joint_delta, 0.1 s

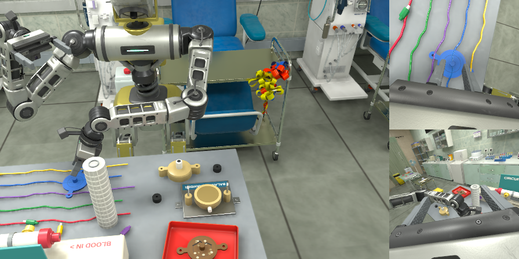R joints 35 41 35 140 -80 90 9, 326 -223 399, 65 75 -13, 75 -66 1, 110. L joints 73 -3 -81 74 -104 63 -10, 434 -198 66, 5 -52 -85, -100 -10 0, 37. Torso joints 436. Camera 1296 166 867, -79 2 -61, 3 100 -2

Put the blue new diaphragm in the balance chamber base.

R500499501500501500499500 L492494498488500490487500
